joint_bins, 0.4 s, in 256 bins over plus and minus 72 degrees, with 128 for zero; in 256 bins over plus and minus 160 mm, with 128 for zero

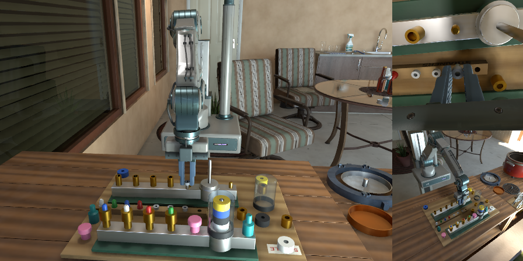R joints 0 38 6 88 -4 53 5, 631 37 904, 1 0 -100, -3 100 0, 15. Torso joints 477. Base. Camera 1330 114 1308, -94 -7 -34, -8 100 0

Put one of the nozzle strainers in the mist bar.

137 116 128 144 129 124 119 27 128 128 128 128
